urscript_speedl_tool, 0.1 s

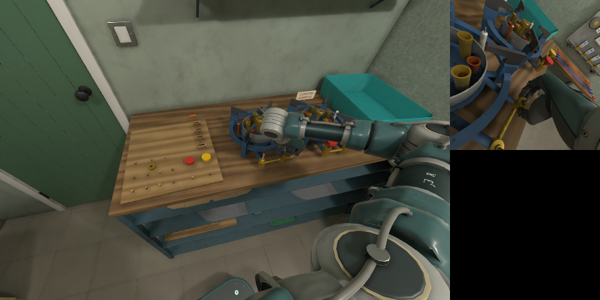R 235 512 439, 0 100 0, 93 0 36, 19, tips 14 29 124, 24 62 125, 7 62 125, -10 43 56, -22 42 51. Base. Head -28 48. Camera 583, 0 75 67, 100 0 0

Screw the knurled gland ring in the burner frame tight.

speedl(in_tool([-0.002, -0.002, -0.008, -0.02, -0.02, 0.04]), a=5)
rq_move(245)
set_thumb([0.000, 0.000, 0.000])
set_index([0.000, 0.000, 0.000])
set_middle([0.000, 0.000, 0.000])
set_ring([0.000, 0.000, 0.000])
set_little([0.000, 0.000, 0.000])
set_base([0.000, 0.000, 0.00])
set_head([0.00, 0.00])
